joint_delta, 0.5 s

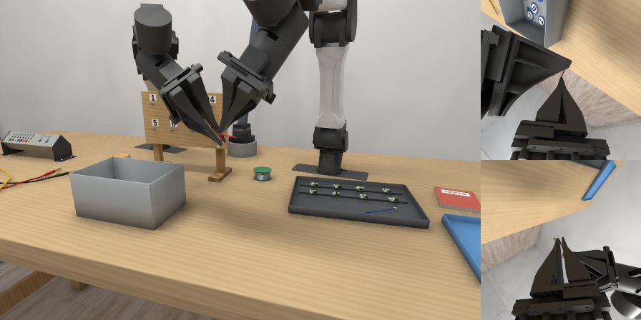R joints 42 45 51 34 62 19, 438 171 1001, 19 81 -56, -66 52 54, 6. L joints 3 14 82 56 66 24, 459 191 1023, 41 -43 -80, -13 84 -52, 0. Camera 876 430 1117, -86 -43 -29, -44 90 -1

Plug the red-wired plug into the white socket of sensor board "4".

R493479526496497497500
